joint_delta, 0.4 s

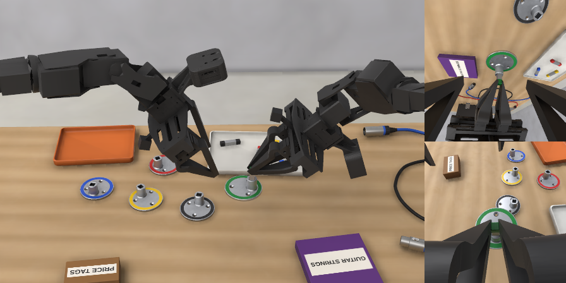R joints 28 18 98 51 59 84, 411 -133 117, -11 70 -71, 99 14 -1, 7. L joints 57 31 66 10 47 -17, 377 -65 159, 21 -57 -80, 94 35 0, 66. Camera -284 -191 685, 79 14 -60, 18 -98 0

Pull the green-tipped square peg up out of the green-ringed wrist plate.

R527500442472568518495 L502522486500488496500
